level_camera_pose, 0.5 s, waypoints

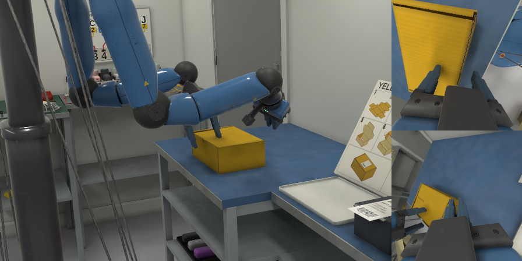R 209 378 1631, 14 67 73, 77 39 -51, 10. L 8 449 1756, 23 97 9, -91 25 -35, 76. Base. Camera 534, -1 23 97, 100 6 0
R552595658514567573577539449010 L502612689523597509409525465076 B500500500

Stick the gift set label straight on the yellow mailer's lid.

R557596625533552579544565438015 L502598696527596495411523459038
